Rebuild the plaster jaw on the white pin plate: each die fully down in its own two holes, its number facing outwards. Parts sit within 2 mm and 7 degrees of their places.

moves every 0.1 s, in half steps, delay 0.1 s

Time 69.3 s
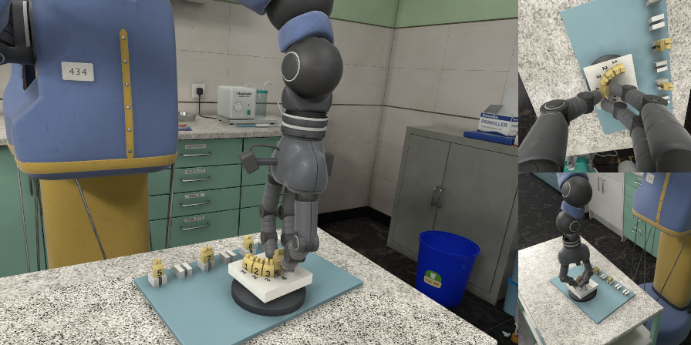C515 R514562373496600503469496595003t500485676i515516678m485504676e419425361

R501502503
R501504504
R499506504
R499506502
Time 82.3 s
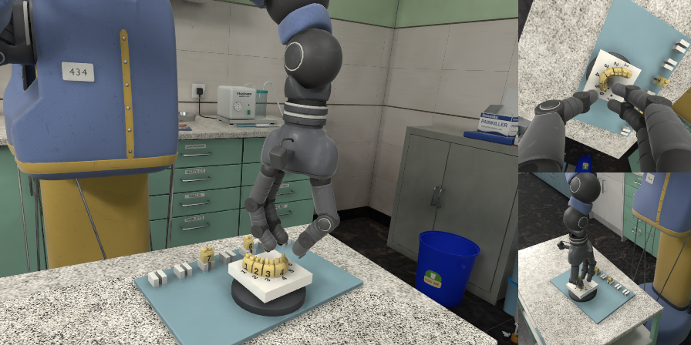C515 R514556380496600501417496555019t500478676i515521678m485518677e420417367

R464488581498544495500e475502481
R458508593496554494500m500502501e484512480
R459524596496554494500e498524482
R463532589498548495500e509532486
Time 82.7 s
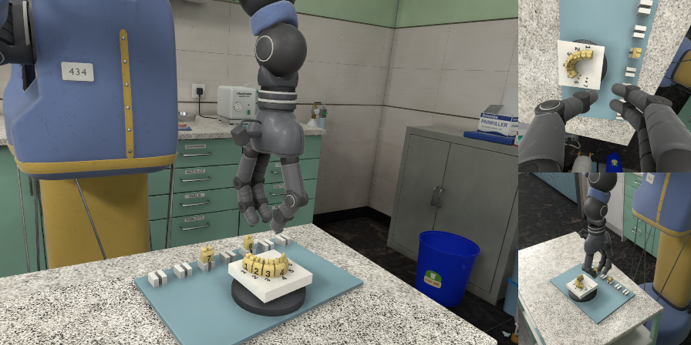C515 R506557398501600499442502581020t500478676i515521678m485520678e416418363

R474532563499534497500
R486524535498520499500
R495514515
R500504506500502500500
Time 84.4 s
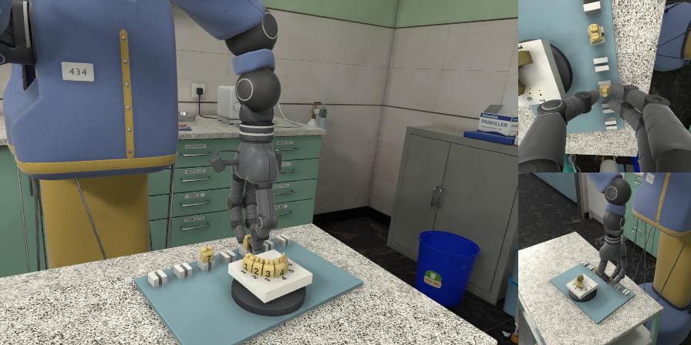C515 R502571407503600497458504591014t500481676i515517678m485517678e421428360

R499498502499496502500t500499500i500499500m500495500
R499498502499496502500m500494500
R501498503500496500500m500494500
R501498503500496500500t500503499i500497499m500499499
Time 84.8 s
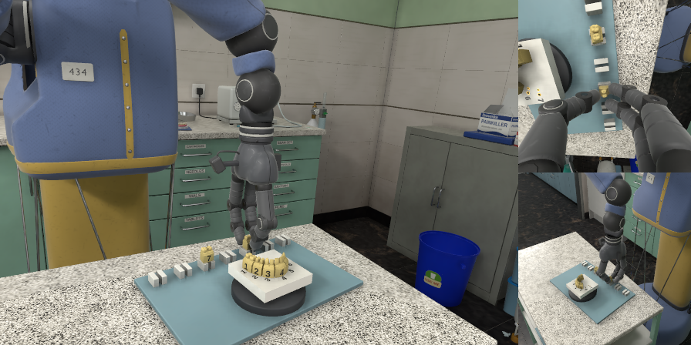C515 R502571407502600497455503589010t500481676i515516678m485511678e421428361

Rt500507498i500494498m500498498
Rt500510497i500492497m500497497
hold
Ri500491497
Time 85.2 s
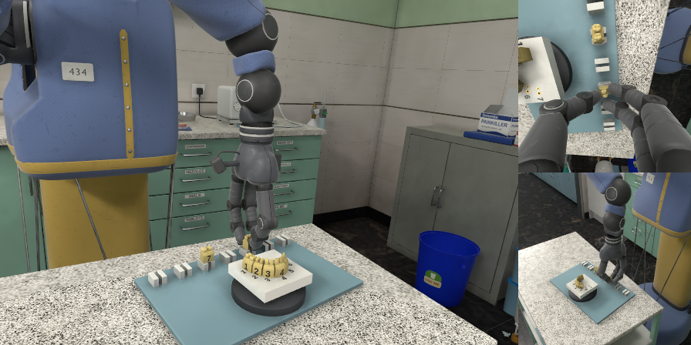C515 R502571407502600497454503589005t500484676i515515678m485507676e421428361

Rt500506498
R501490503m500499500
R501480503e494486504
R503464499500496500500e487474506
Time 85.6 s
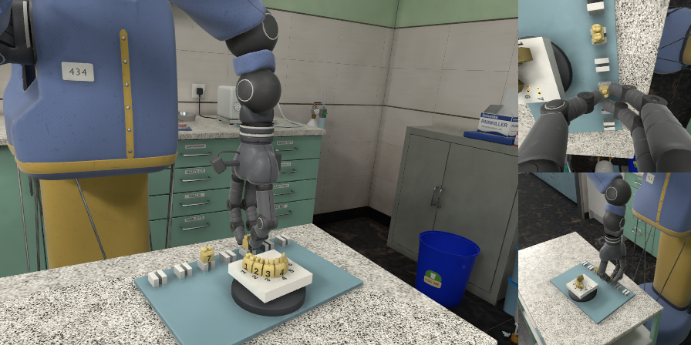C515 R502571407502600497454503589003t500485676i515515678m485505675e421428361

R504450495500492500500e483468507
R512442477501474503500e480462508
R524442453501452504500e485460514
R534454438502436505500e494464519
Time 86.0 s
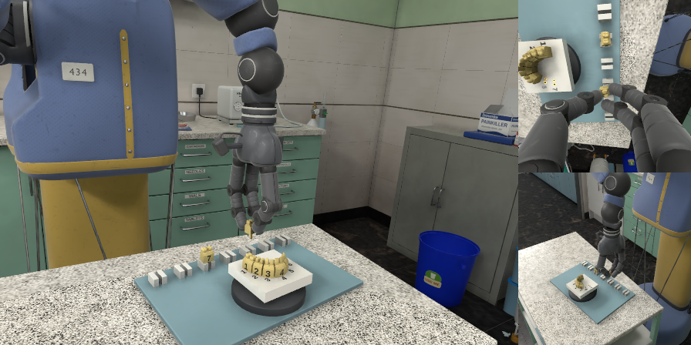C515 R503561404502600498446503584003t500485676i515515678m485505675e418420363

R536468430502426507500e506468527
R536482430500426506500e519476532
R536492432498428506500e527484532
R528500448499442504500e527492526
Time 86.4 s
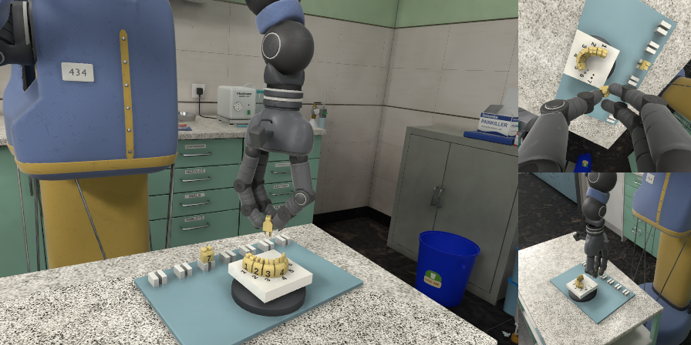C515 R511554388497600499409498541003t500485676i515515678m485505675e420412370

R517502468499464502500
R507502485498482499500
R501500498498494499500
hold
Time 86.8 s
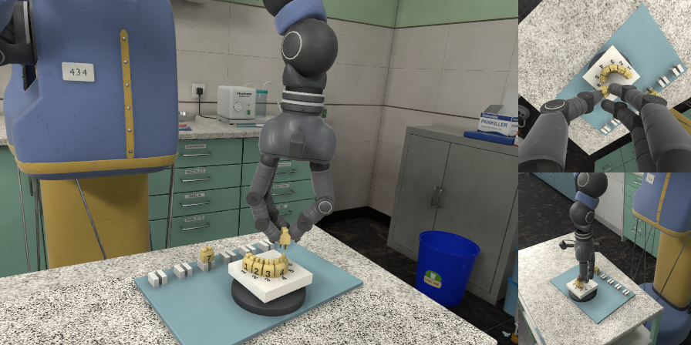C515 R514555381496600498402497518003t500485676i515515678m485505675e422411372

hold
hold
R499502502
R499504502501498498500
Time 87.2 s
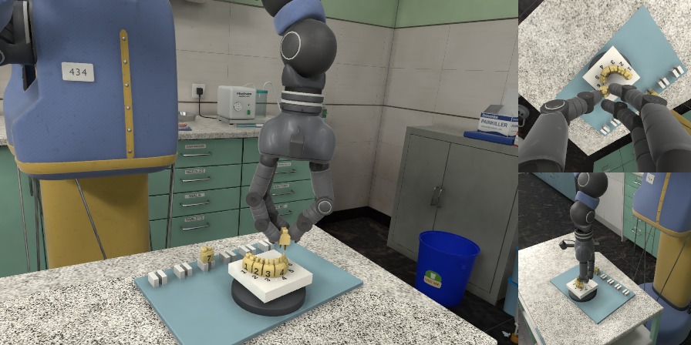C515 R514555381496600498402497518003t500485676i515515678m485505675e422411372

R499506504
R499508504501498498500
R501510504i500489496
R501508503
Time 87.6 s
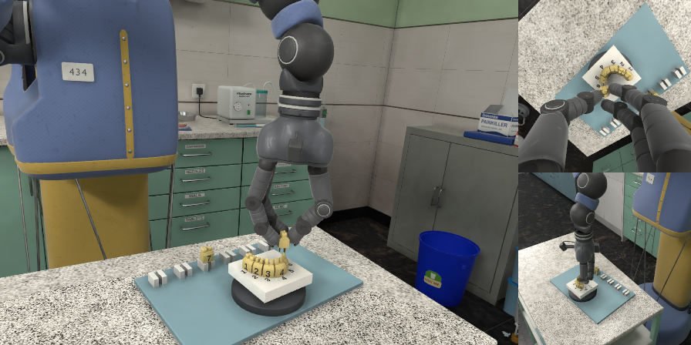C515 R514557381498600498401498516003t500485676i515515678m485505675e422413371

R501508503502500501500
R499508502
R499510502
R499508502
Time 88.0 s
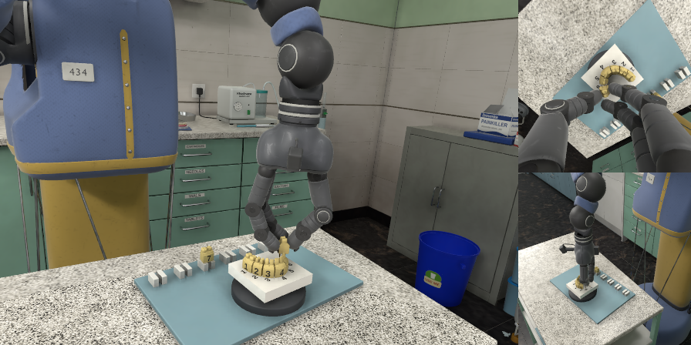C515 R514559381497600499401498516003t500485676i515515678m485505675e422414370

R501506503
R501506503
R501504504
R501504504
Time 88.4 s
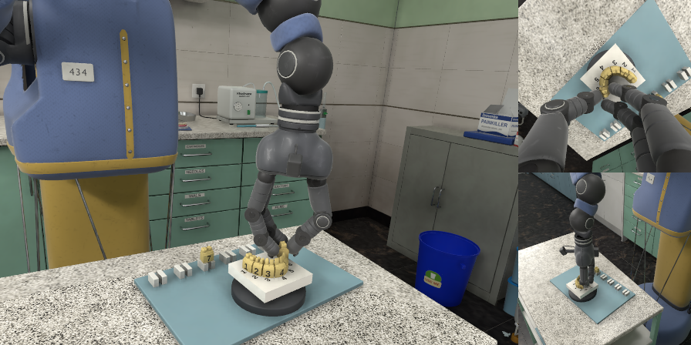C515 R514561381497600499401497516003t500485676i515515678m485505675e423415370

R499502502
R499504502
R499504502
R501506503
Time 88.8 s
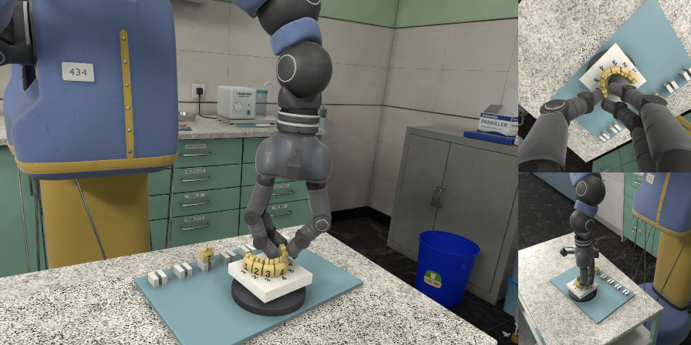C515 R514562381497600499401498516003t500485676i515515678m485505675e423416369

R501504503
R501504503
R499504502
R499504502
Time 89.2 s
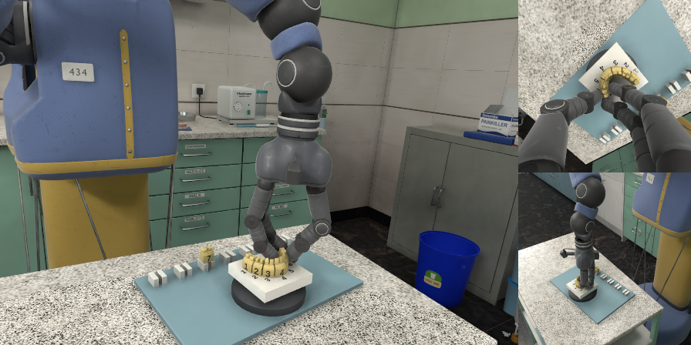C515 R514564381497600499401498516003t500485676i515515678m485505675e423417369

hold
hold
Rt500505498i500490496
R501498503500498500500t500502499i500495498
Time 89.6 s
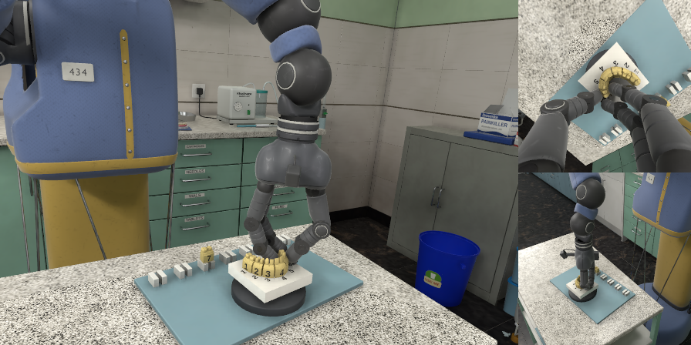C515 R514564381497600499401498516003t500485676i515515678m485505675e424418369

R501498503500496500500t500499500i500501500
Rt500499500i500502500m500502500
Rt500497500i500503500m500504500
Rt500496500i500503500m500505500
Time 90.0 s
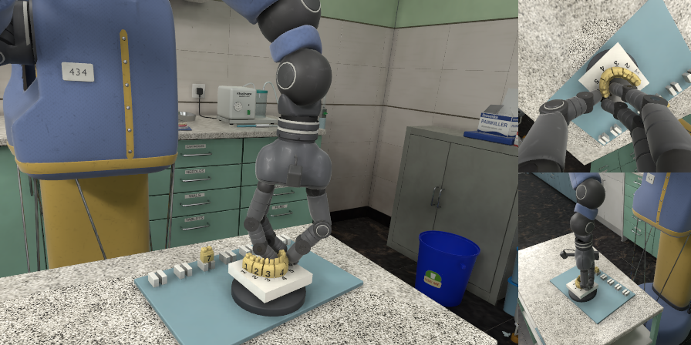C515 R514564381497600499401498515005t500483676i515517679m485505675e424418369

hold
Rt500499500m500508501
R499490502m500508502
R499480502t500499500m500508502
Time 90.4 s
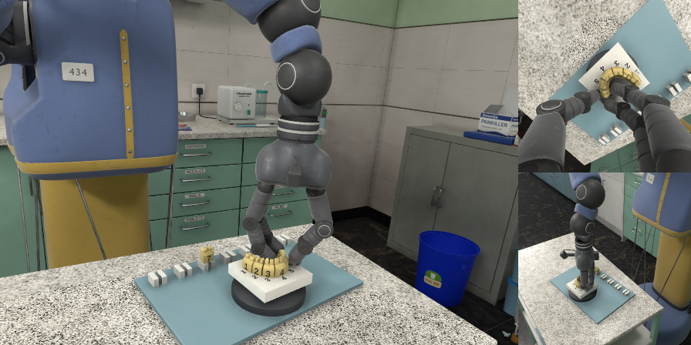C515 R514564381497600499401498515013t500480676i515520679m485511676e424418369

R499468504t500498501i500501500m500506502
R496458505498504499500i500501499m500504501
R482458511499518497500e475478498
R464466517501534498500m500502500
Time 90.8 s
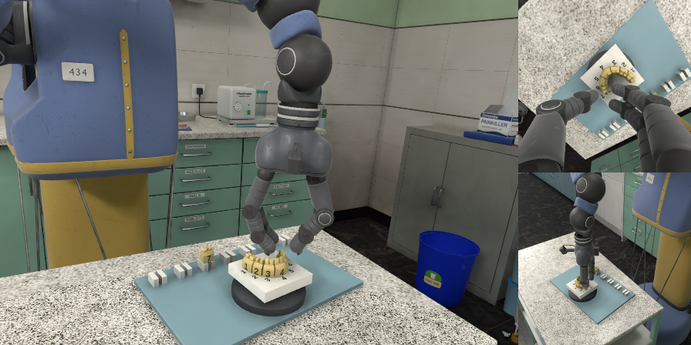C515 R514559381498600499401498516019t500478677i515520678m485519678e421414370

R445478524501550496500
R433492530499564496500
R423504533499572496500e442516453
R421514534499576497500e449520457
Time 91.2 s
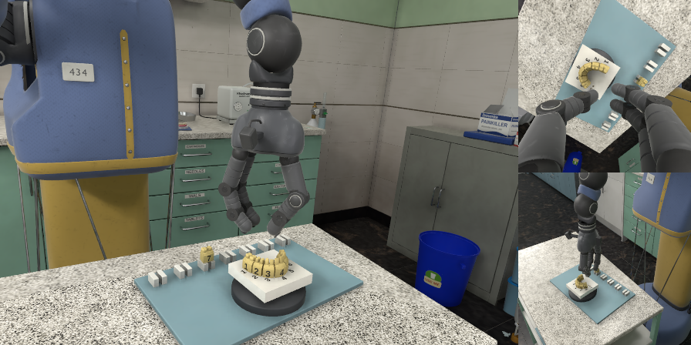C515 R503554386501600499413501549020t500478677i515521678m485521678e410412363

R429524535499570497500e459528459
R439532530499560497500e476532466
R457530521500542500500
R477526513499522502500
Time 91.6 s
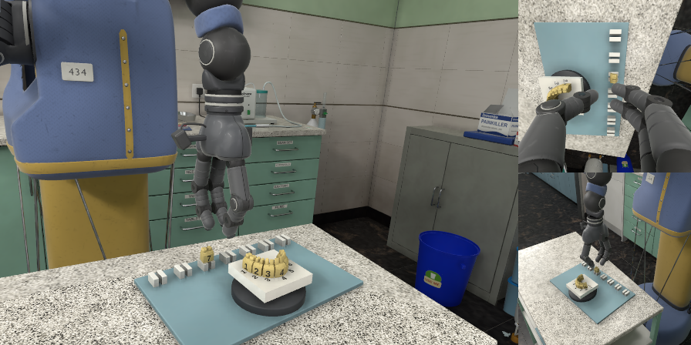C515 R488559392503600497448504585021t500478677i515521678m485521678e401416355

R491516508499510502500
hold
hold
R501504503
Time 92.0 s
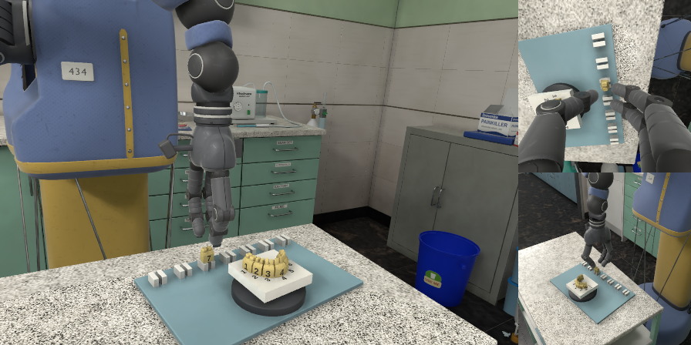C515 R485563393502600497457504590021t500478677i515521678m485521678e401419353

R501512503
R502522501
R502526501
R501526504
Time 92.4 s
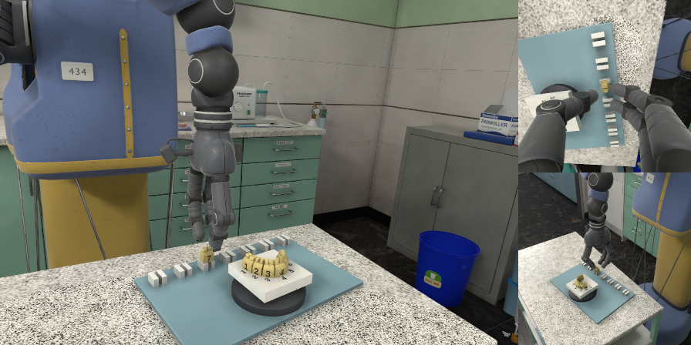C515 R485566393502600497457504590021t500478677i515521678m485521678e402421353

R501522504t500505499i500497500m500496500
R501516504t500506499i500496500m500495500
R501508503t500505500i500496500
R501502503500498500500t500504500i500496500m500495500
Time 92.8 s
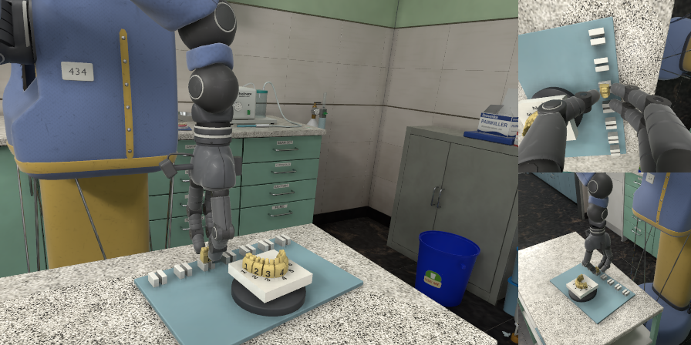C515 R485571393502600497457504590015t500482676i515519678m485518678e404425352

R499500502t500501500i500501500m500495500
R499500502500496500500t500499500i500501500m500495500
R501500503500496500500m500495500e499498502
R501498503500496500500m500495500
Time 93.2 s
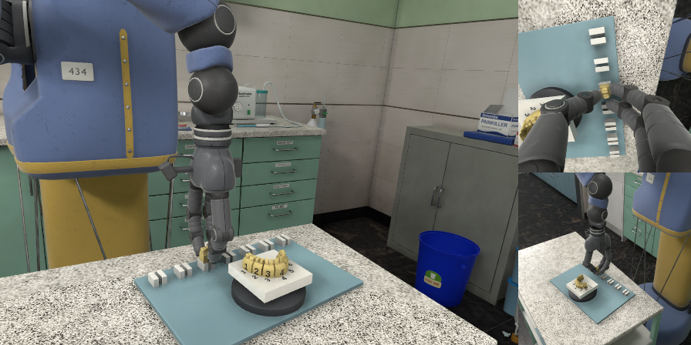C515 R485571393502600497456504590010t500483677i515518678m485513678e404426351

R501496503500496500500t500501500m500498500
Rt500504499i500497499m500499499
Rt500508497i500494498m500497498
Rt500501500i500499500m500501500
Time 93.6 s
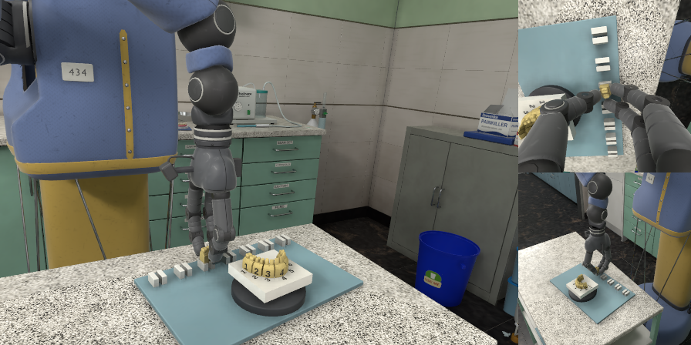C515 R485571393502600497453504588007t500484677i515518678m485509678e404425352

Rt500502499i500498499m500498500
Rt500504498i500495498m500496499
R501488504t500507497i500493498m500494498
R501476504i500493498
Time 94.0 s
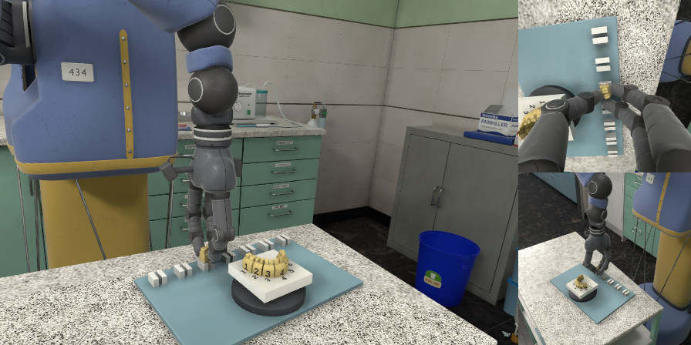C515 R485571393502600497453504588003t500486676i515518678m485506677e403424352

R504460501500496500500
R509448499500490500500i500492497
R525442496501472503500
R541446493501452504500e513460530
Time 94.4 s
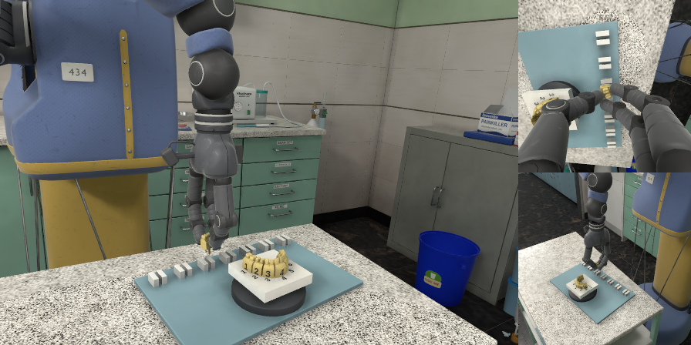C515 R485564393503600497451504587001t500487675i515518678m485503676e401420353

R558456486501434504500e531462540
R567468483501420504500e544470545
R572482480500414506500e557480549
R572494482500414506500e565484552
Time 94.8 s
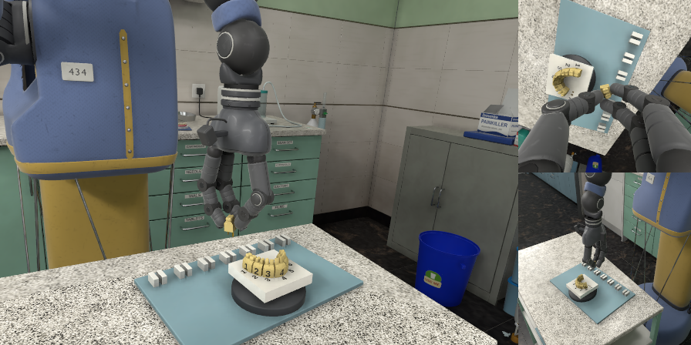C515 R496555390500600499417501556001t500487675i515518678m485503676e407412362

R565500484499422504500e561490550
R553502486497432501500e551492543
R534502493497454501500
R520500496498474499500
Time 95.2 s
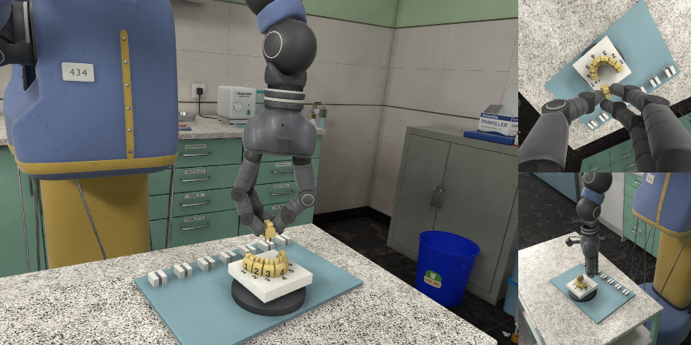C515 R510555386497600498400497501001t500487675i515518678m485503676e419409373

hold
hold
hold
R501500503
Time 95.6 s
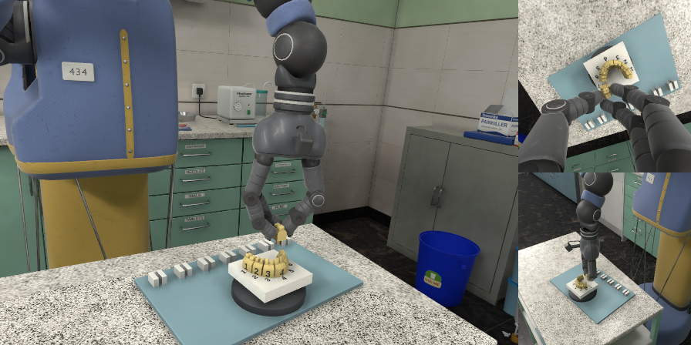C515 R512555385497600497401497490001t500487675i515518678m485503676e422408375

R501502503499500502500
R501506503
R501508504
R501510504
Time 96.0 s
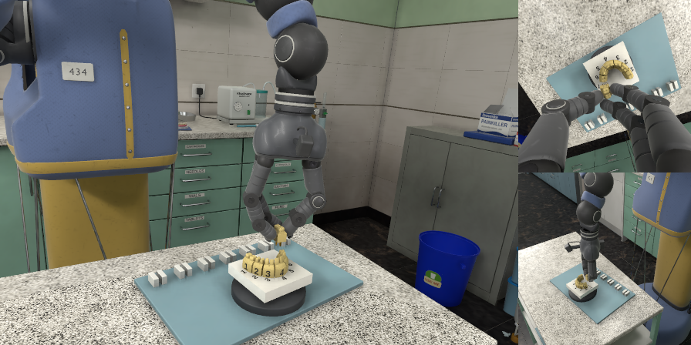C515 R513556385497600497401496490001t500487675i515518678m485503676e423409375

R501510503
R501508503
R501508503
R499508502
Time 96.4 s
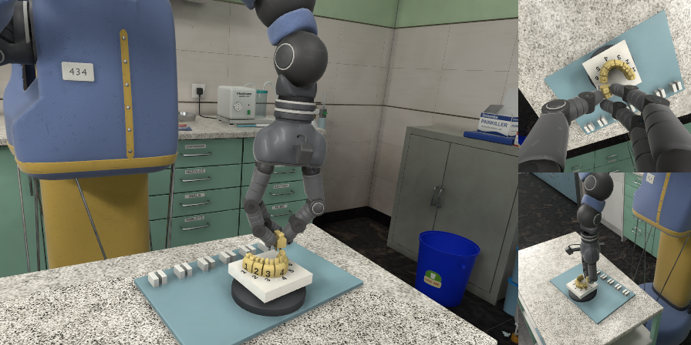C515 R513559385497600497401496490001t500487675i515518678m485503676e424411374

R499510502
R499508504t500505499i500491497
R501506504
R501504503
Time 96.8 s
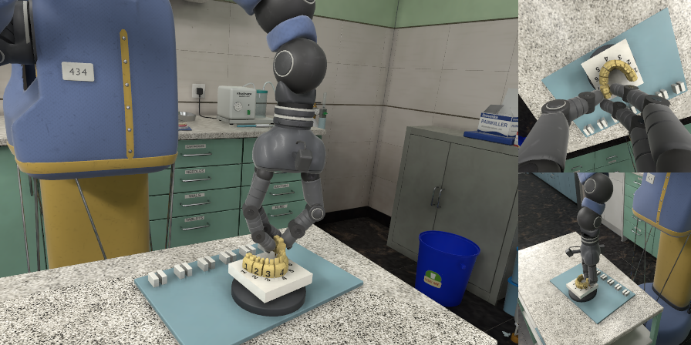C515 R513561385497600497401496490001t500487676i515518678m485503676e425412374

hold
R499502502
R499504502
R499506502
